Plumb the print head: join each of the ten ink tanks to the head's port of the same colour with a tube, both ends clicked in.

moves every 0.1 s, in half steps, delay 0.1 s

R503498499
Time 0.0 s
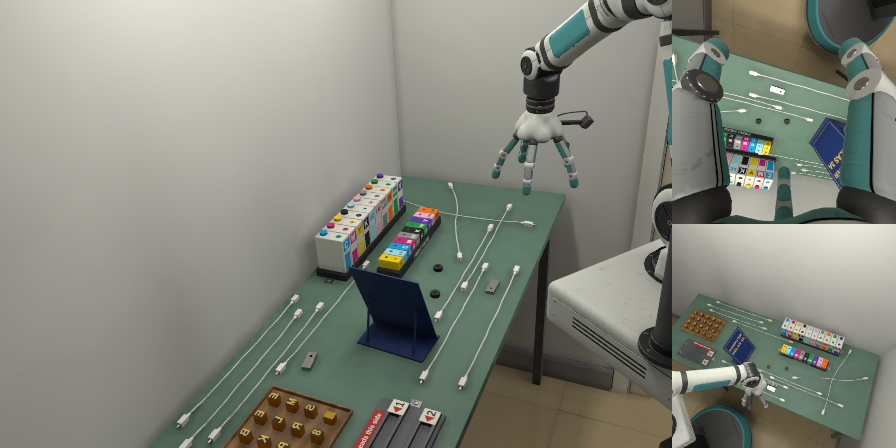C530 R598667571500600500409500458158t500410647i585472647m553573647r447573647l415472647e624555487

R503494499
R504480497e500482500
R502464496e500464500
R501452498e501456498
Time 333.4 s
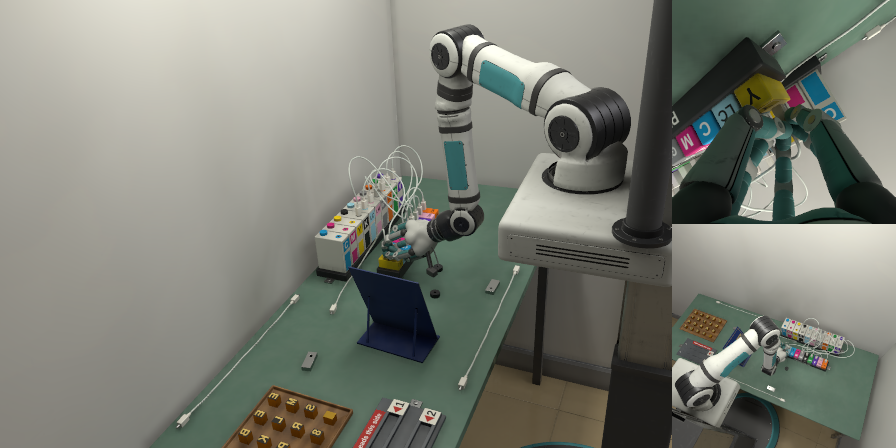C530 R513732609425554540452416524000t500500636i512498649m510509644r493509644l490498650e557597589

R493492503498500496500t500498502i472509479m486486487r512485487l530509479
Rt500489507i490503491m495499497r503498497l509503490
Rt500483510i504500497m502508503r497508502l494499495
Rt500481510i506499497m503510503r496510503l492499495
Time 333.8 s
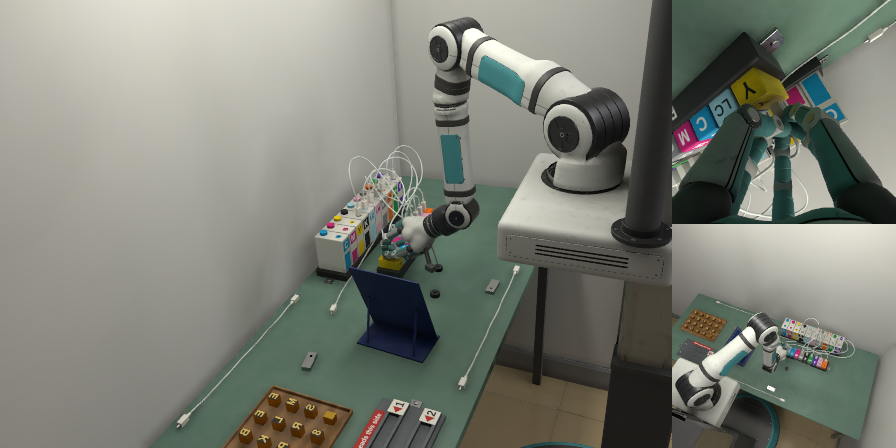C530 R512731610427557539449418526000t500498637i513495649m509506643r493507644l489495651e556594587

Rt500478512i506499498m503511504r496511504l492499496
Rt500477512m501509503l492499498
Rt500475512i502500500m500503501r499501500l493499500
R500506500t500472513i500500501m499499500r500499500l494499502
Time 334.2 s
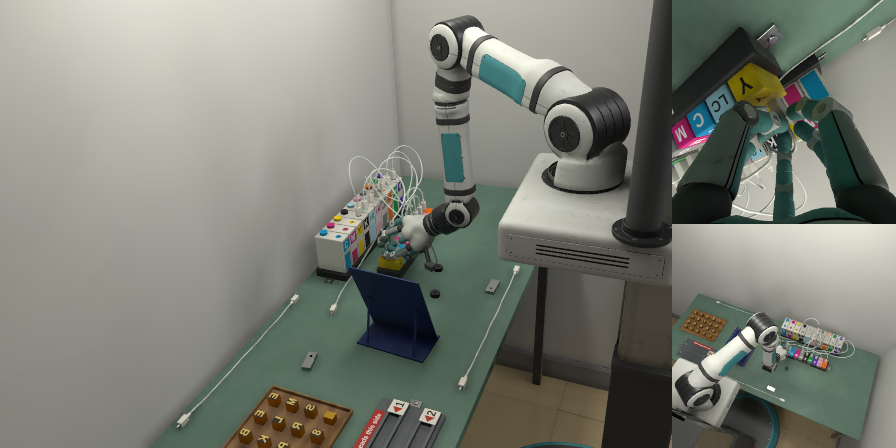C530 R512730610427556539450417525015t500494639i518494646m512517647r489517647l483494644e557593587

R509500496t500470514
R522490490t500465513i502499501m502501500r499501500l493499503
R536474483t500488503l498499502
R548464475t500502498l501500501
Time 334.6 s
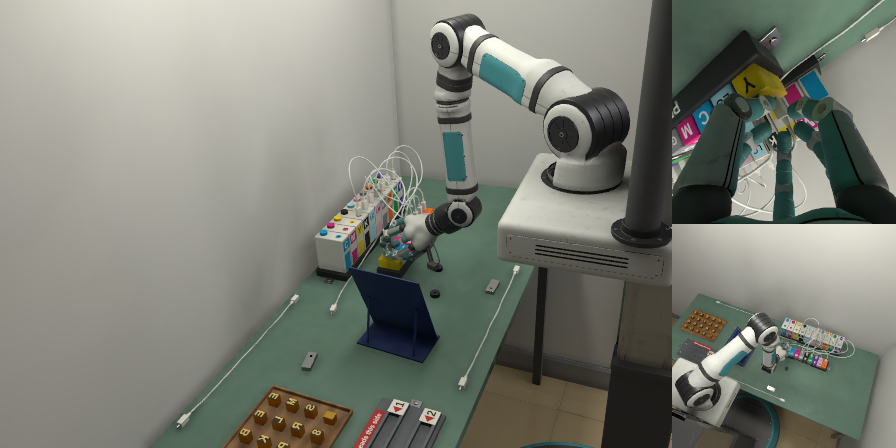C530 R514729609427557539450418526031t500469651i519494647m511516647r488516647l478493646e558592587

R535472481t500511496r499501500
Rt500511496
hold
Rl501500500
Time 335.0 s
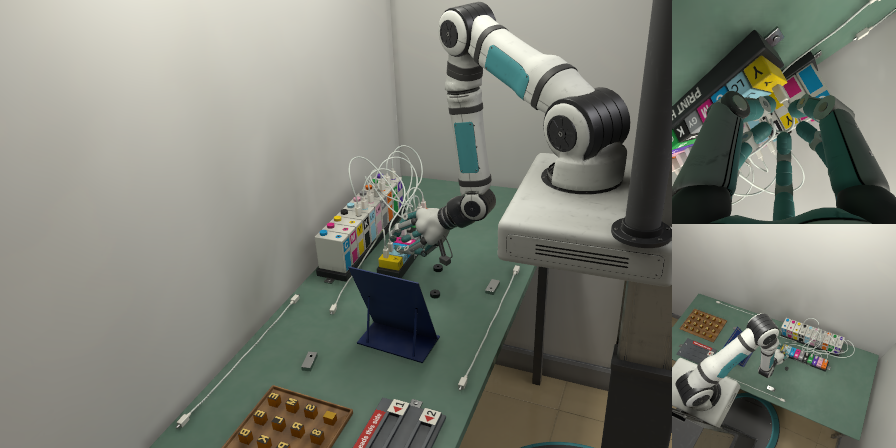C530 R521724605427557539449418526031t500474648i521493647m513518647r487518647l478493647e562587588

hold
Rt500501500
hold
R501500497
hold
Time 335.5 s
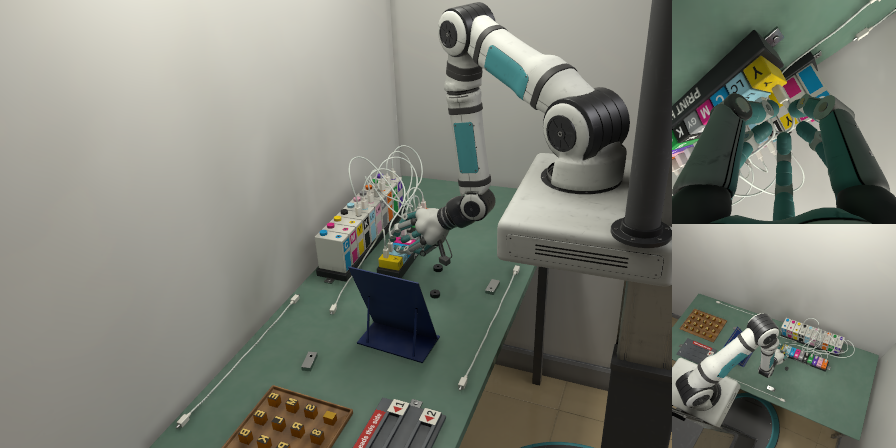C530 R521724605427557539449418526029t500478647i521493647m513518647r487518647l479493647e562587588

hold
hold
R501470497500502500500
R501440497496504497500
R498424496494512492500
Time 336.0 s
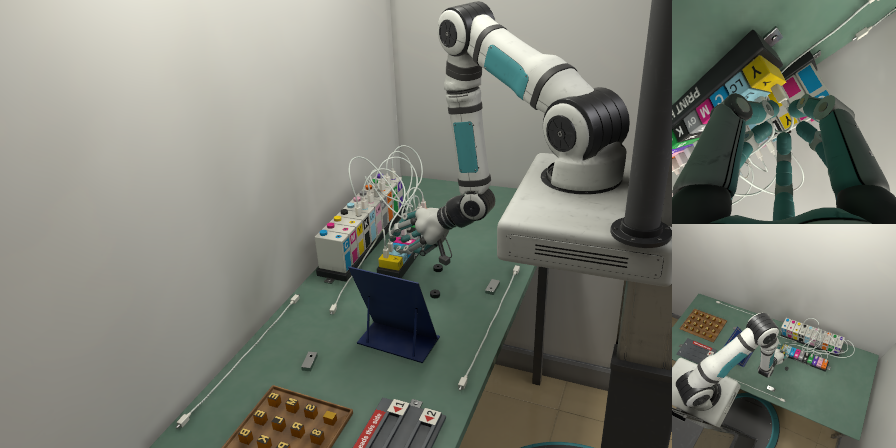C530 R521724605427557539449418526028t500478647i521493647m513518647r487518647l479493647e562585587

R496416497491520486500
R494416496487526486500
R494422496486528489500
R494430496486528493500
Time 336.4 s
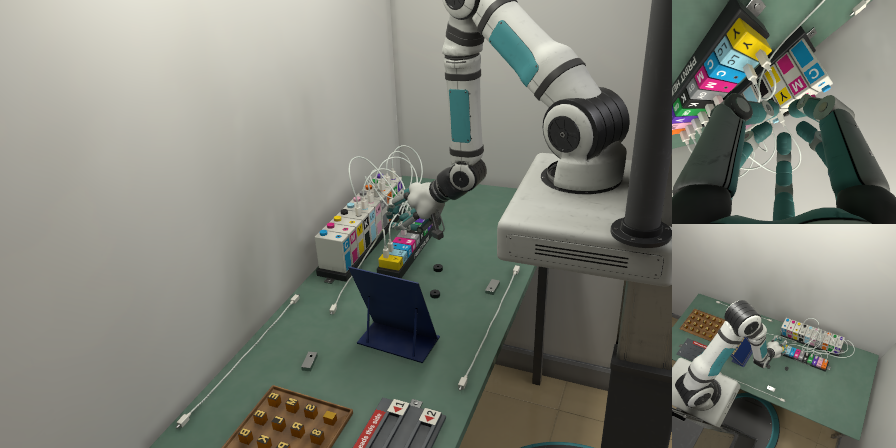C530 R520706605436564543447423536028t500478647i521493647m513518647r487518647l479493647e563562571

R491436495485528496500
R484440494485528501500
R480446492482528504500
R475456490480526505500
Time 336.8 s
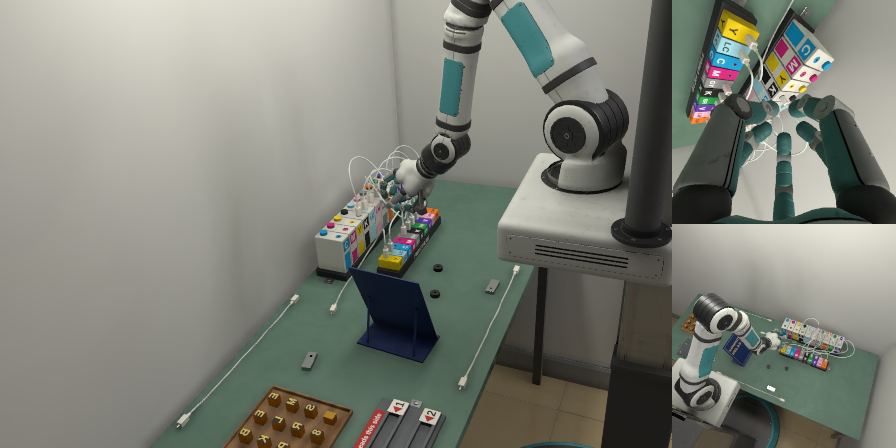C530 R518690604450572548456431558028t500478647i521493647m513518647r487518647l479493647e568547554

R470464488479524503500
R464472486478522504500
R460480486476520505500
R455490484474516501500
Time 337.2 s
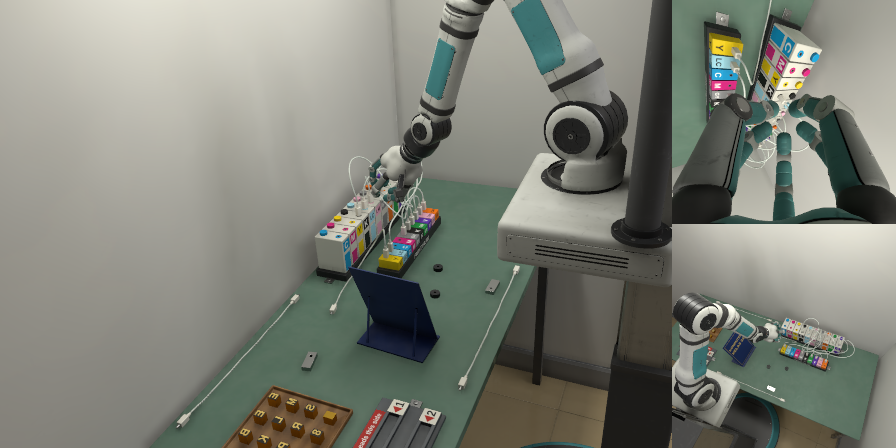C530 R511682601457578545471441575028t500478647i521493647m513518647r487518647l479493647e571541544

R449498482472512498500
R444512480470506492500
R444526480468500489500
R456534486470502488500
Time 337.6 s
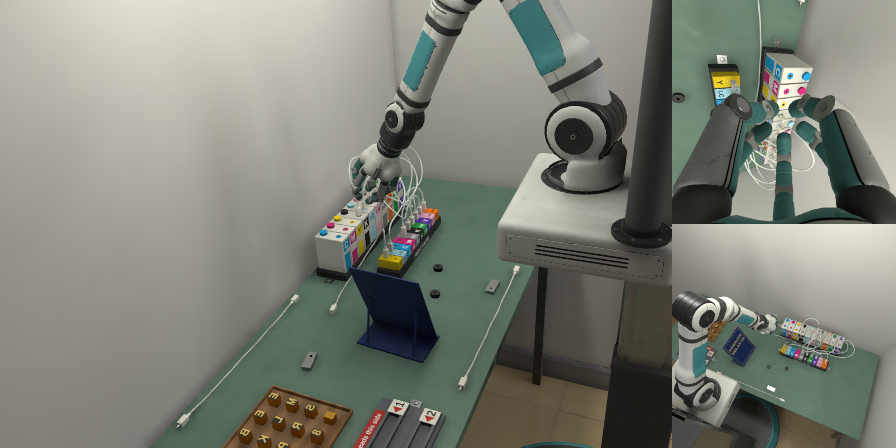C530 R500683596462587531478459589028t500478647i521493647m513518647r487518647l479493647e567542543

R466534490471508490500
R478532491471514494500
R486530493471520496500
R490530498474522497500
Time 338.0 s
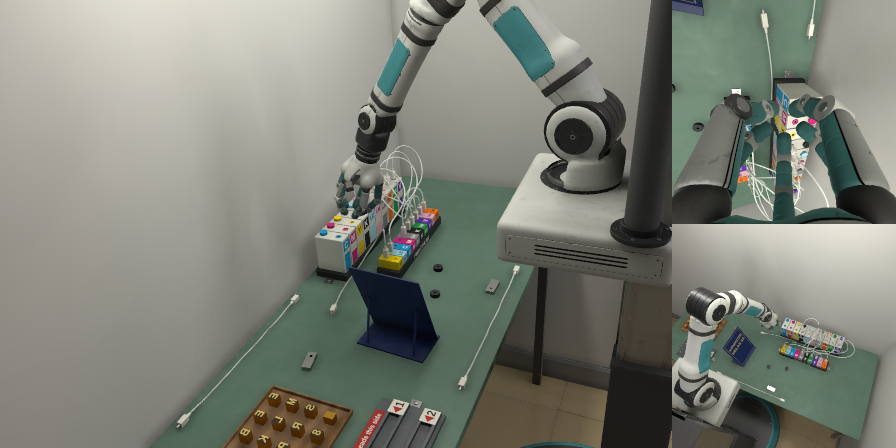C530 R491691593471595511481483597028t500478647i521493647m513518647r487518647l479493647e559550549

R493528499475522499500
R496528500475522499500
R496528500475522499500
R496530500474522497500
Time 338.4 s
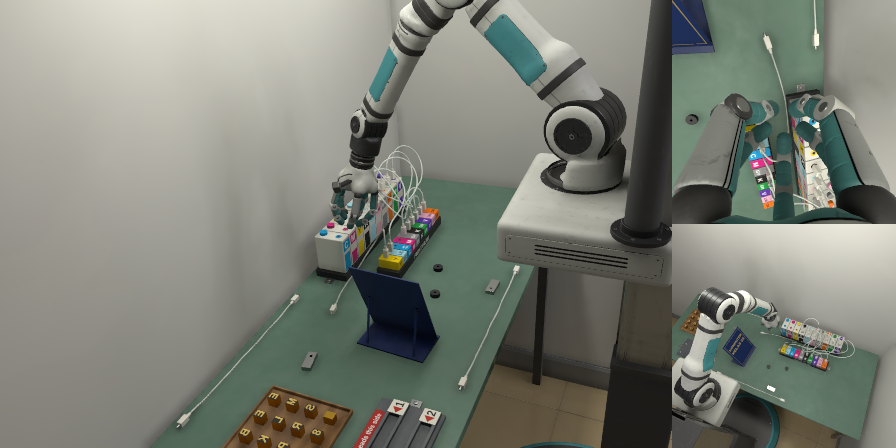C530 R489698592474596497498503600028t500478647i521493647m513518647r487518647l479493647e554556555

R498530501474522497500
R497530499475522499500
R497530499473522499500
R497530499473520499500
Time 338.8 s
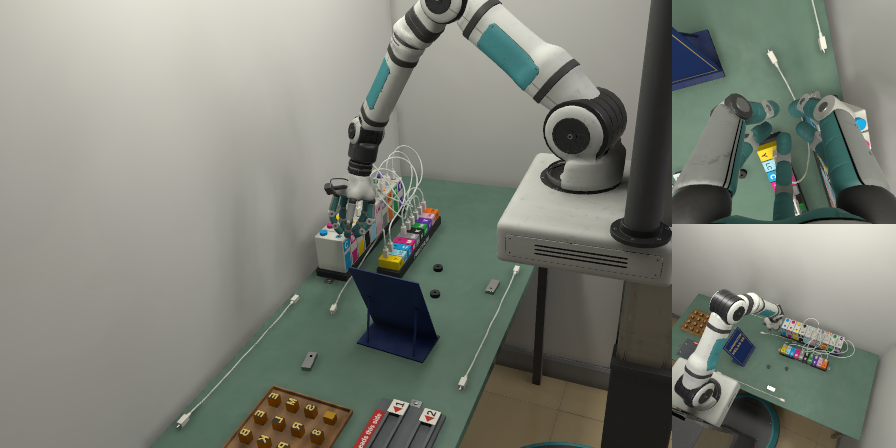C530 R488705591474595482516522596028t500478647i521493647m513518647r487518647l479493647e550564562

R497532499475520499500
R497532499473522499500
R496534497474520501500
R496534497474520501500
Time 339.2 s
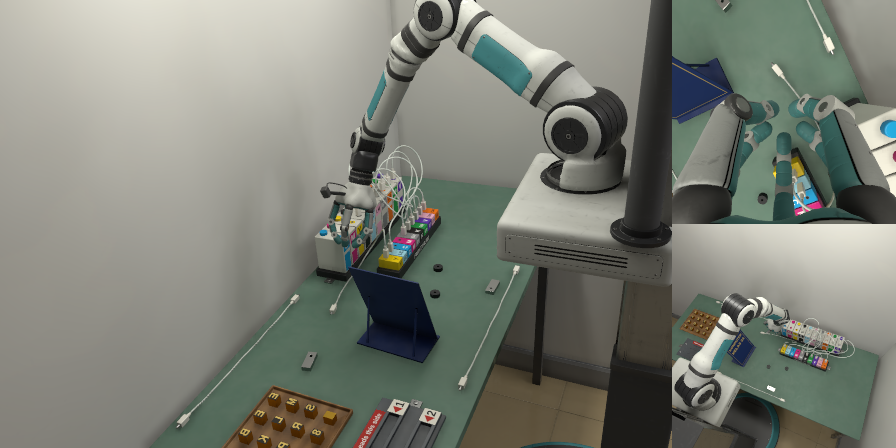C530 R486712591471590467531541586028t500478647i521493647m513518647r487518647l479493647e548573569

R496536497473520499500
R496538495471520500500
R495542494474518501500
R494546492483512501500
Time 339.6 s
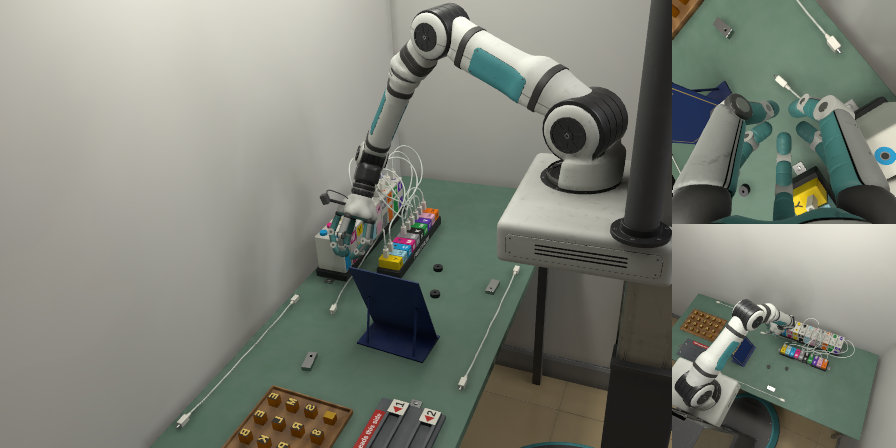C530 R485720590465582454543558569028t500478647i521493647m513518647r487518647l479493647e547585576

R492548488492506502500
R496530491
hold
R502498499500500500500
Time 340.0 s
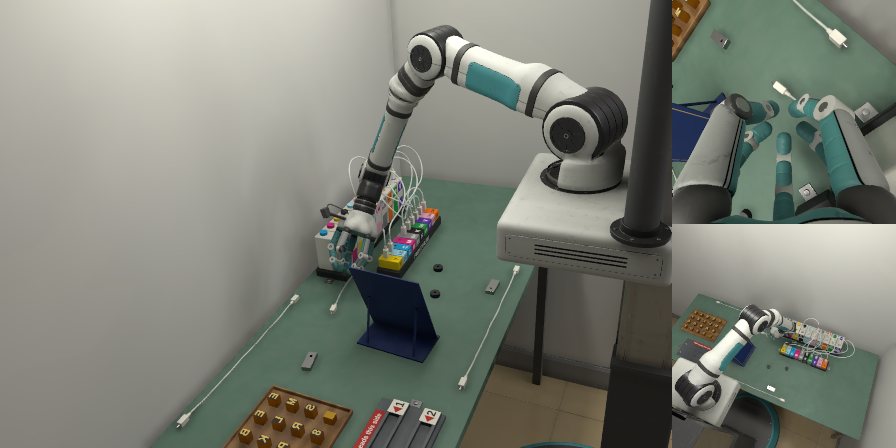C530 R483730588462577449547564561028t500478647i521493647m513518647r487518647l479493647e545595579

hold
hold
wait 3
R500496500
hold
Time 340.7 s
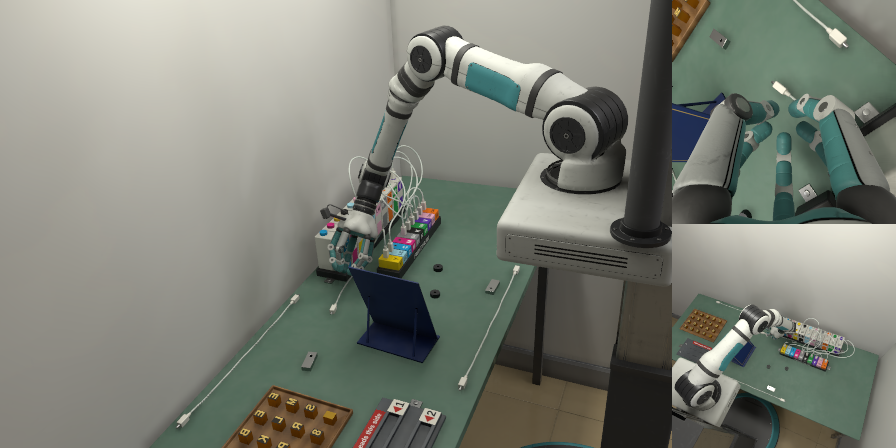C530 R483730588462577449547564561028t500478647i521493647m513518647r487518647l479493647e545596579

hold
hold
R490518483500504500500
R479536466500506500500
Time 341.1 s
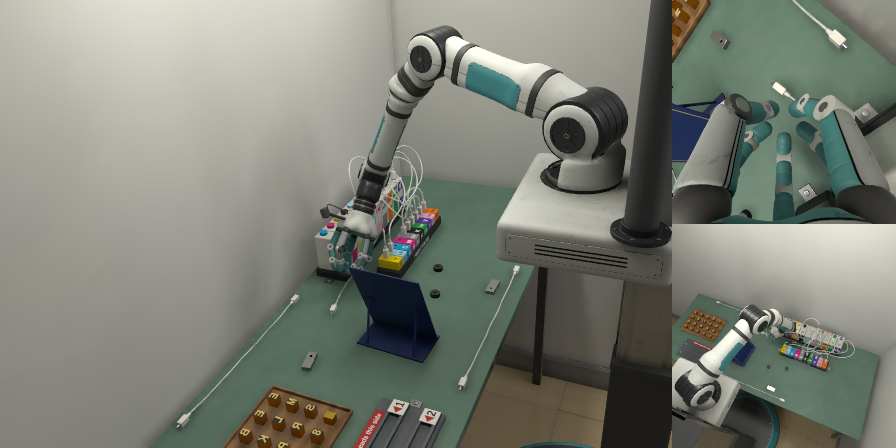C530 R482730588461577450547564561028t500478647i521493647m513518647r487518647l479493647e545595579

R476542458500506500500
R474540459501506502500
R475540461501506502500
R477540462500506500500
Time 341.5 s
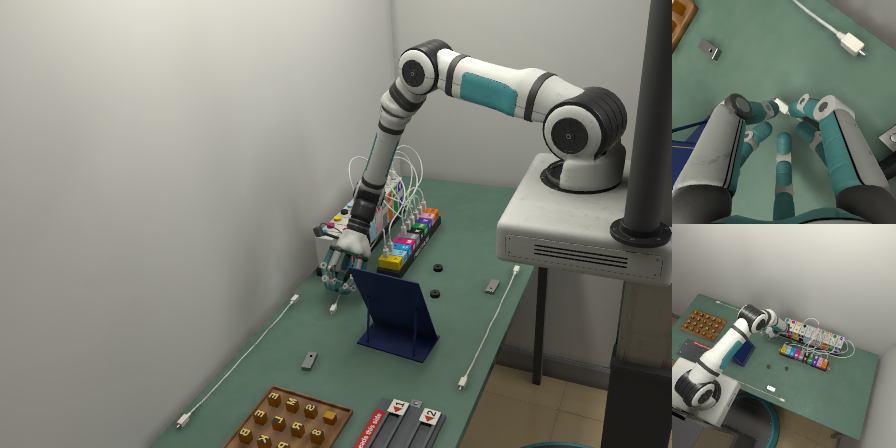C530 R476740579459577451550564559028t500478647i521493647m513518647r487518647l479493647e540601576

R488544475
R497544488
R500534496
R502532495
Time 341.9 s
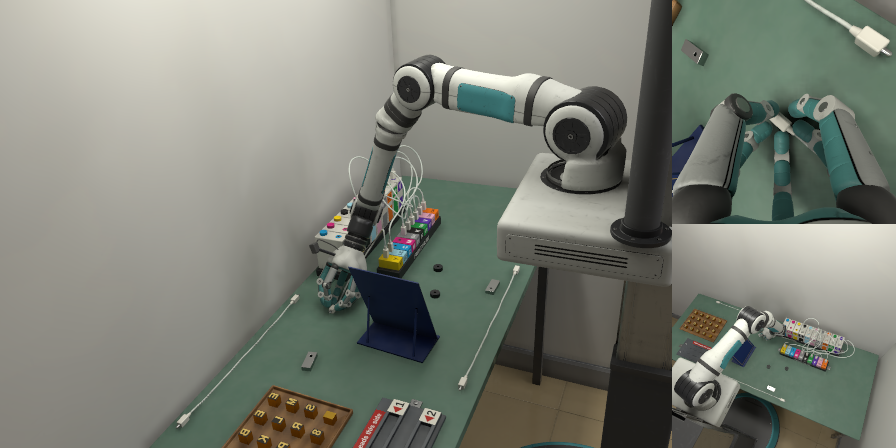C530 R474748575458577452551564558020t500478647i521493647m512511643r488511643l479493647e536609574

R501530493m502510505r498510505
R502528490t500503499i497501499m501510505r500511505l502501500
R500526491498500501500t500506499i494502499m499508505r503508505l505502500
Rt500506500m499507506
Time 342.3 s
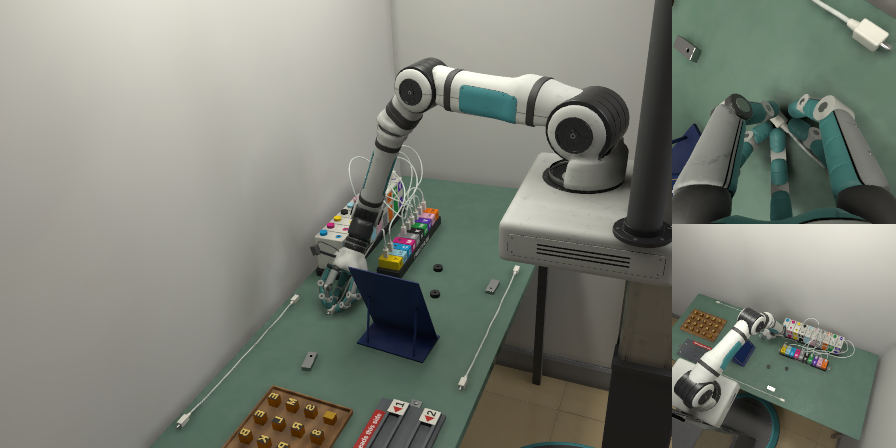C530 R474749576458578453552563559015t500479647i520493647m510505641r487505641l480493647e536611574

Rt500501500i495502500m498507505r504508505l506502499
Rt500499500i495502500m498507505r500512505l507503499
R498524487i494503499m497506504
Ri493504499m498506505l508504499
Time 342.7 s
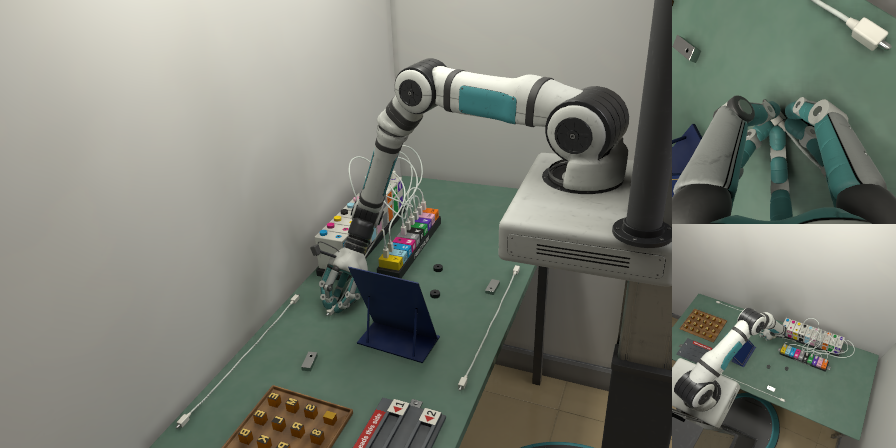C530 R474749576458578453551563558011t500479647i516493648m508502642r489503642l482492648e536611574

Rt500501499i493504498m498505504l504503498
R501522488i492505498m498505504
Ri492505498m498504504
Ri491506499m498504504r500513505
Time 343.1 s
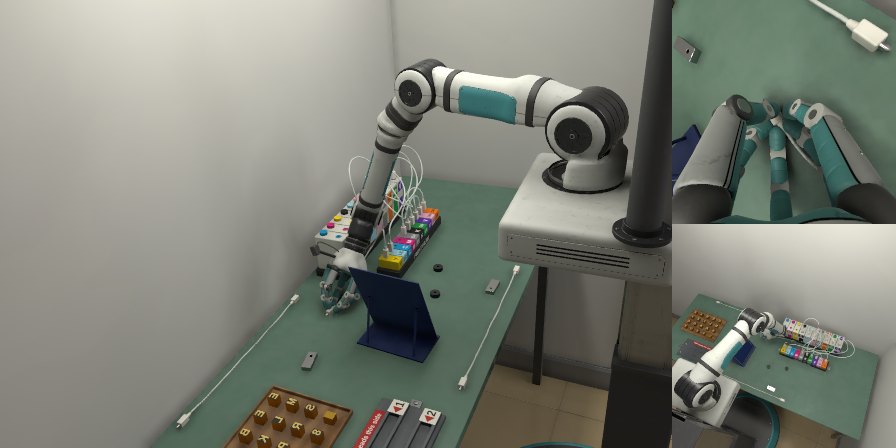C530 R473749576458577453551563558010t500479647i513492649m506501643r488503642l482492649e536611574

Ri490507500m497503505
Ri489508498m496501505
Ri489509496m496500504
Rm496501502
